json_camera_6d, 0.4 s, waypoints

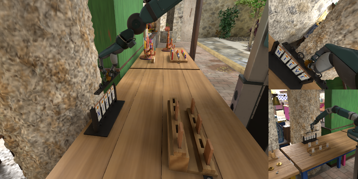R -116 -70 615, -6 89 44, -100 -8 4, 1, tips 17 38 123, 21 55 125, 2 53 124. Base. Camera 387, -4 -90 -43
{"arm": {"position": [-0.116, -0.070, 0.615], "rotation": [-0.075, 0.439, -0.896, -0.996, -0.083, 0.043], "gripper": 0.001, "thumb": [0.017, 0.038, 0.123], "index": [0.021, 0.055, 0.125], "middle": [0.002, 0.053, 0.124]}, "base": [0.000, 0.000, 0.000]}

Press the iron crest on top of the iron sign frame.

{"arm": {"position": [-0.115, -0.072, 0.615], "rotation": [-0.078, 0.439, -0.895, -0.995, -0.083, 0.046], "gripper": 0.000, "thumb": [0.022, 0.080, 0.097], "index": [0.019, 0.024, 0.107], "middle": [0.005, 0.039, 0.116]}, "base": [0.023, 0.000, 0.001]}
